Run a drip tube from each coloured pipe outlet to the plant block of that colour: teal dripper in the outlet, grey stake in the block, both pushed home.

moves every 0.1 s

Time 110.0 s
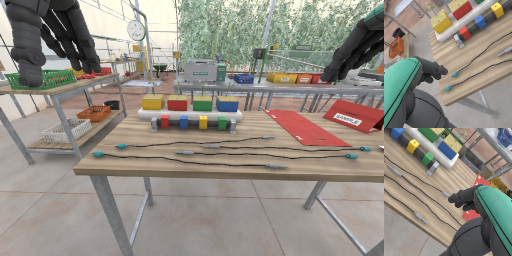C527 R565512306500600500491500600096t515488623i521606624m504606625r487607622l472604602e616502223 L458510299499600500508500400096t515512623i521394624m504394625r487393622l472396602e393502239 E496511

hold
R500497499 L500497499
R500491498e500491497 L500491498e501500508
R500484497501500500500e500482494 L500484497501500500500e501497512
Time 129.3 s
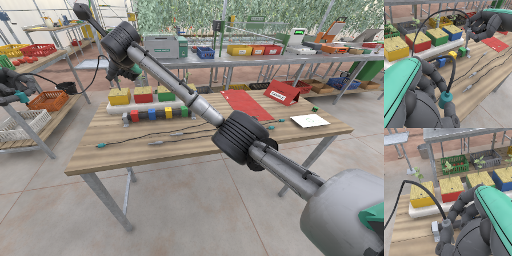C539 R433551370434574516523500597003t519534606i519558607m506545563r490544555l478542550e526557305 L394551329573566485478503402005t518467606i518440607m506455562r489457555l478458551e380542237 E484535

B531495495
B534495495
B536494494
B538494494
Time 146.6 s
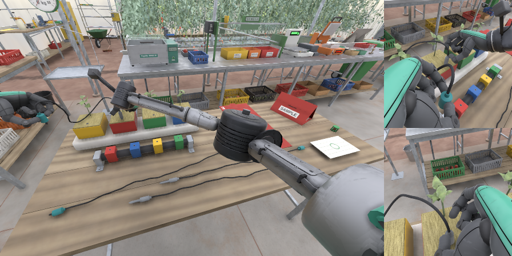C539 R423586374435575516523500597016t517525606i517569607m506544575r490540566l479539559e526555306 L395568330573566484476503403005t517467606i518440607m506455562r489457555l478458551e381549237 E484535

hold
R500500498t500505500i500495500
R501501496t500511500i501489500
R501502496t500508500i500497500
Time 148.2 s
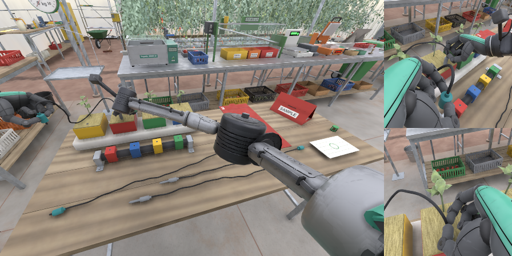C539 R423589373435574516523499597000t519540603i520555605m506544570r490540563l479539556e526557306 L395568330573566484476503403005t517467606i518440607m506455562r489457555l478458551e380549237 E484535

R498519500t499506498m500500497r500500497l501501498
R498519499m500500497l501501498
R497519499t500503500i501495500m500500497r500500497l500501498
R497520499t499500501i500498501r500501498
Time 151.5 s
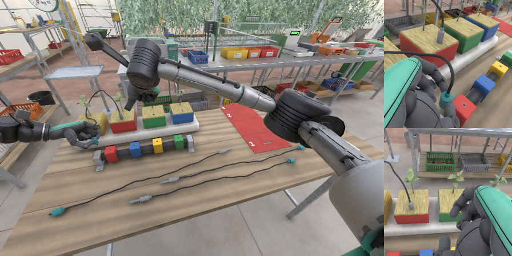C539 R453562347450586507511499599018t517524606i517570608m506544574r490540566l479539559e556546313 L413602341573566484477503403005t518467606i519440608m506455562r489457555l478458551e388562244 E484535

R500500500
hold
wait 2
R500501500
hold
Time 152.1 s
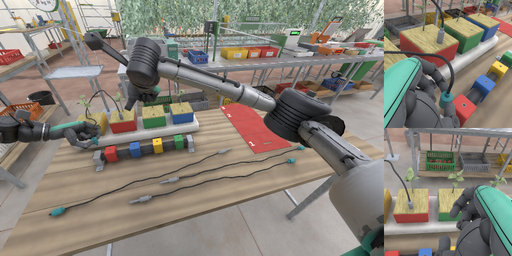C539 R453563347450587506511499599018t517524606i517570608m506544574r490540566l479539559e556546312 L413602341573566484477503403005t518467606i519440608m506455562r489457555l478458551e388562244 E484535

hold
hold
L505500499
L509501499
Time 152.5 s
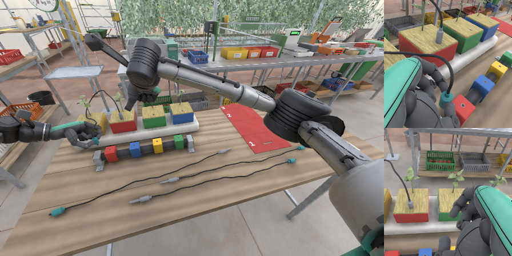C539 R453563347450587506511499599018t517524606i517570608m506544574r490540566l479539559e556546312 L415602341573566484477503403005t518467606i519440608m506455562r489457555l478458551e388562244 E484535

L513502498500500501500
L515503497
L517503497500500501500
L517503497500500501500
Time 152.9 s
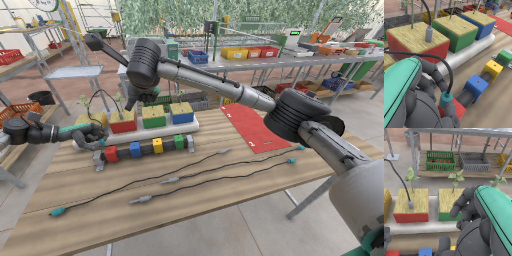C539 R453563347450587506511499599018t517524606i517570608m506544574r490540566l479539559e556546312 L421603340573567484477502403005t518467606i519440608m506455562r489457555l478458551e387563242 E484535

L515502498500500501500
L511502498500500501500
L506502499
L502503500
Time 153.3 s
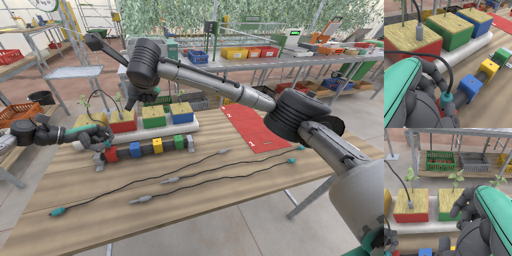C539 R453563347450587506511499599018t517524606i517570608m506544574r490540566l479539559e556546312 L425604340572568484477502403005t518467606i519440608m506455562r489457555l478458551e387564240 E484535

L500503500
L500503500
L500505500
L500506500
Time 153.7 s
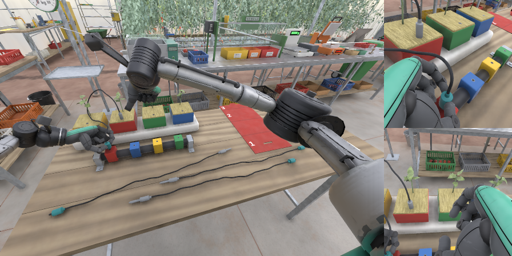C539 R453563347450587506511499599018t517524606i517570608m506544574r490540566l479539559e556546312 L425606340572568484477502403005t518467606i519440608m506455562r489457555l478458551e387565241 E484535

hold
L500502500t500492496i501510496
Lt500490495i501512494m500500501
Lt500488494i501513493
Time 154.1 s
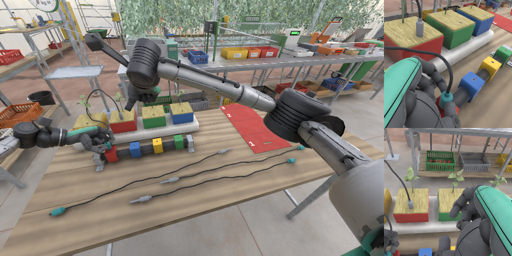C539 R453563347450587506511499599018t517524606i517570608m506544574r490540566l479539559e556546313 L425607340572568484477502403005t519467606i518440608m506455563r489457555l478458551e387565241 E484535

Lt501484491i503517490
L500503499t501481489i504519488
L500505499t501480488i504520487
L501506499i504520487
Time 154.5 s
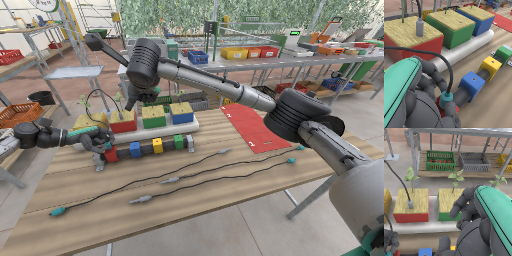C539 R453563347450587506511499599018t517524606i517570608m506544574r490540566l479539559e556546313 L425607340572568485477502403005t519467606i519440608m506455563r489457555l478458551e388565241 E484535

L501507499
L500508499
L500509499
L499510499
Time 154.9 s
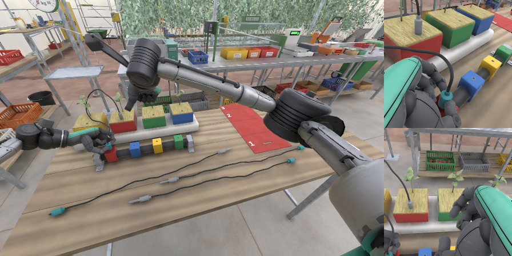C539 R453563347450587506511499599018t517524606i517570608m506544574r490540566l479539559e555546313 L425608340572568485477503403004t520466605i519440607m506455563r489457555l478458551e388566241 E484535

L499509499
L499509499
hold
L498505499
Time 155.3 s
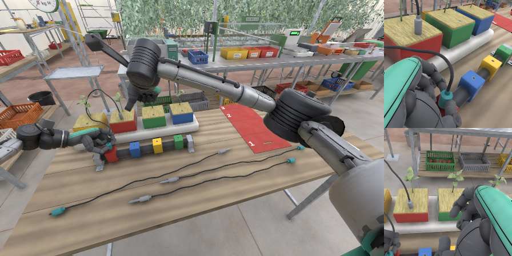C539 R453563347450587506511499599018t517524606i517570608m506544574r490540566l479539559e555546313 L425608340572568485477503403004t521466605i519440607m506455563r489457555l478458551e388566242 E484535

L498502499
L498502499t498482490
hold
hold
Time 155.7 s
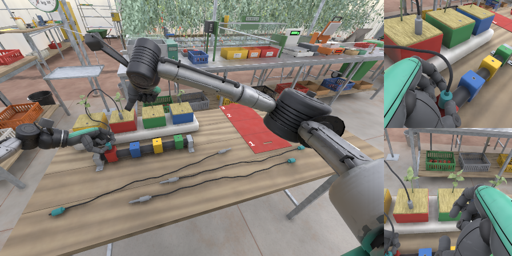C539 R453563347450587506511499599018t517524606i517570608m506544574r490540566l479539559e556546313 L425608340572568485477502403004t520466605i518440608m506455563r489457555l478458551e388566241 E484535

L498505499504500498500t499480489i504522486
L498507498507500496500t500479488i505522485
L498509498505500496500
L498510499i505523484
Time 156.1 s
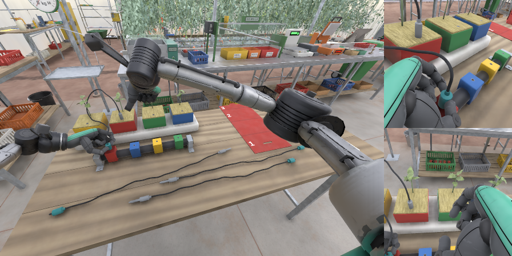C539 R453563347450587506511499599018t517524606i517570608m506544574r490540566l479539559e555546313 L425608340575565489477511403004t520466605i518440607m506455563r489457555l478458551e388568240 E484535

L498511499
L498512499
L498513499
L498513499t500479488i505522486
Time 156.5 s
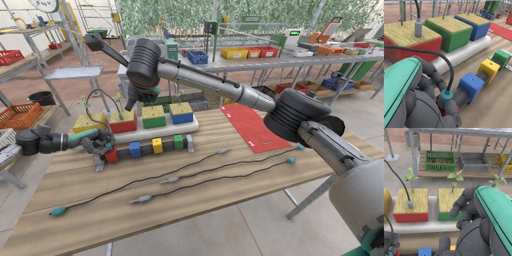C539 R453563347450587506511499599018t517524606i517570608m506544574r490540566l479539559e555547313 L425609340575565490477511403003t521466605i518441607m506455563r489457555l478458551e388569240 E484535

L498513498
L498512498
L498507498e499498499
L497502498e498496499
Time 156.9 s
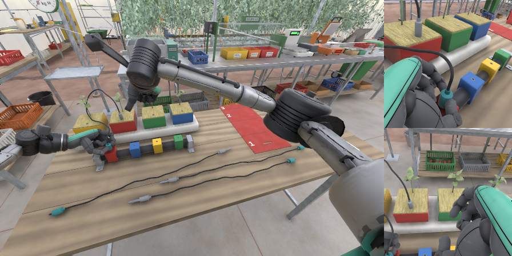C539 R453563347450587506511499599018t517524606i517570608m506544574r490540566l479539559e555547313 L425609340575566489477510403003t522466605i518440607m506455563r489457555l478458551e388569240 E484535

L497501499e498497499
hold
L499503499500500500500
hold
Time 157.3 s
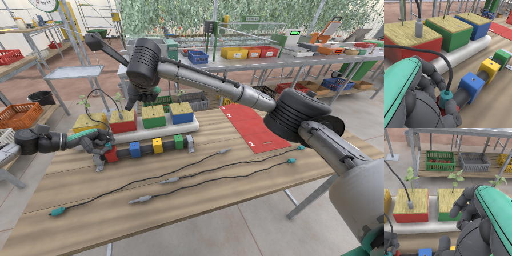C539 R453563347450587506511499599018t517524606i517570608m506544574r490540566l479539559e556546313 L425608340575566489477510403003t521466605i518440608m506455563r489457555l478458551e388568239 E484535

hold
L498501499t500484491i504518489
L498499499500500501500t499494497i501507497
R499500500 L499498499501500507500t500501500i500500501
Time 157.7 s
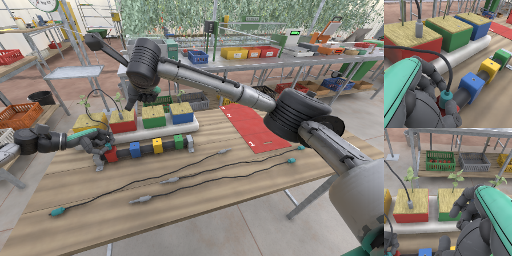C539 R453563347450587506511499599018t517524606i517570608m506544574r490540566l479539559e556546312 L425608340574567489477510403004t521466605i518440608m506455563r489457555l478458551e388567239 E484535

L500496499501499514500t500501500i500499500
L500492500502499519500t500502500i500499499
L501488501503499519500t500502499i500499499
L501486502503499519500t499506499i499495499m500501502r500501501l500501501
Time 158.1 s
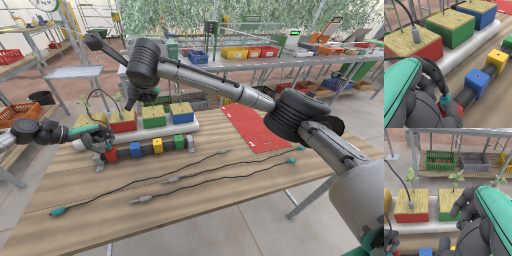C539 R453563347450587506511499599018t517524606i517570608m506544574r490540566l479539559e556546313 L424605340555583493476507403008t521469605i518437608m506455563r489457556l478458551e384561237 E484535

L501488501502499519500t498506501m500501505r501503503l500500503
L501492501502499519500t497503501m500500506r500502506l501501504
L501496500502499519500i500498500m500500506r500501504l501502506
L502498500502499519500m500500505e498484503
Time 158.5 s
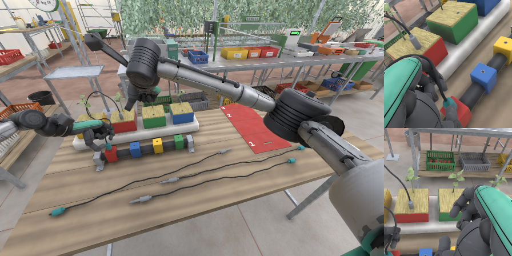C539 R453563347450587506511499599018t517524606i517570608m506544574r490540566l479539559e556546312 L423603340530595496476503403014t518473606i517433607m506456570r490459561l478460557e382555237 E484535

L501499500502499519500m500501504r500499503l500500502
L501499500502499519500m500501503r500499503l501500502
L501500500502499517500r500500502
L501499500502500511500r500500502
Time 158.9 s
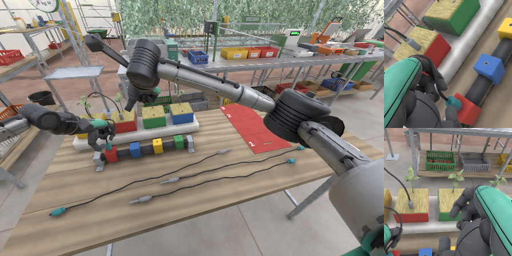C539 R453563347450587506511499599018t517524606i517570608m506544574r490540566l479539559e556547313 L423603341505600499477500403014t518473606i517432608m506457574r490459564l479460559e382550239 E484535

hold
L500499500r500501501
Lr500501501
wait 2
L499500500t500495500i501505500
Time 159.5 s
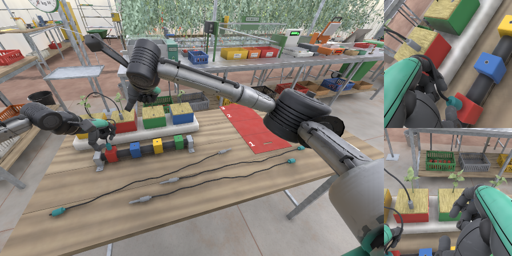C539 R453563347450587506511499599018t517524606i517570608m506544574r490540566l479539559e556546313 L423603341504600499476500403014t518473606i517432608m506457574r490460566l479460559e382550239 E484535

Lt500490500i501511500
Lt500494498i501505498m500500499r500500499
Lt500502500i500501500m500499500r500500501
Lt500502501i500503501r500500501
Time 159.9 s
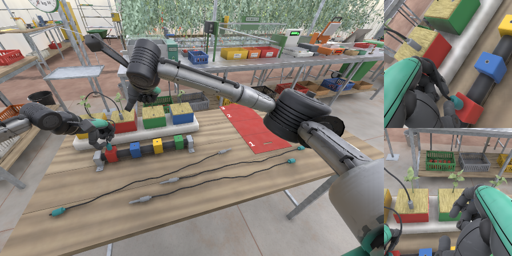C539 R453563347450587506511499599018t517524606i517570608m506544574r490540566l479539559e556546313 L422603341504600499476500403004t518467605i518439607m506456574r490460565l479460559e382550239 E484535

L500501500t500500501m500500501
L500501499t499497500
L500502499t500496500
L500504498t500494498i501506497m500500499r500500499
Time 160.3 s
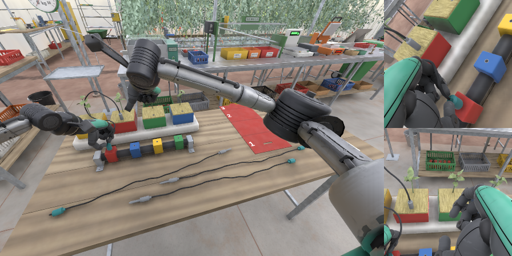C539 R453563347450587506511499599018t517524606i517570608m506544574r490540566l479539559e556546312 L422604341504600499476500403001t517466606i518443608m506456574r490460566l479460559e382550239 E484535

L500506499t502486492i503515491m500500497r500500497l500500498
L500505499t500502500i500501500m499500500r500501500l500501500
Lt501496498i501505498m500500499r500500499l500500499
Lt501490495i502510495m500500497r500500497l500499498
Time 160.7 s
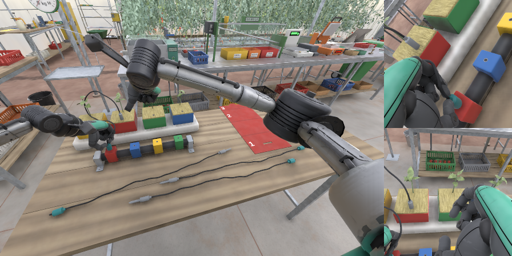C539 R453563347450587506511499599018t517524606i517570608m506544574r490540566l479539559e555547313 L422605341504600500476501403000t518464605i519446606m506457573r490460565l478461558e382551239 E484535

Lt501488494i502511494l501499497
Lt501489495i502510495m500500497r500500497
L498505499t501491496i502509496m500500497r500500497l501499498
L497506500t501493497i501508497m500500497l500500498
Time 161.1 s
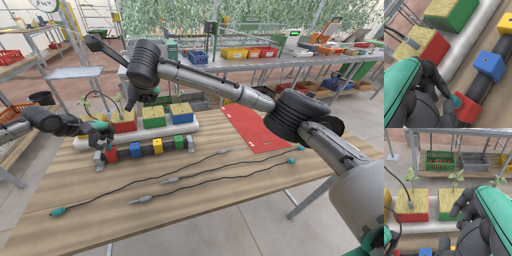C539 R453563347450587506511499599018t517524606i517570608m506544574r490540566l479539559e555547313 L422605341504600500476501403000t518464605i520445607m506456569r490460561l479460555e382551239 E484535

L498509500t500494498i500506497m500500497r500499497l500500498
L499512499t500495498i499505498m500500497l500500498
L499515498t501496499i501504499m500500497r500499498l500499498
L498518498t501495499i501505499m500499498r500499498l500499498
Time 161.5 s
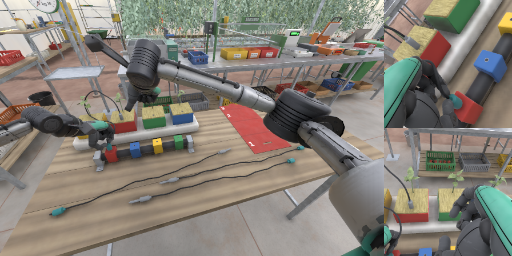C539 R453563347450587506511499599018t517524606i517570608m506544574r490540566l479539559e555547313 L422605341504600501476502403000t517464604i519445606m506456565r490459558l478459552e382551239 E484535

L498521498t501493498i501507498
L498523498498500501500t501490497i501510496m500499499r499499499
L498523498t501488496i502513495r499498499
L498522498t502484494i503516493
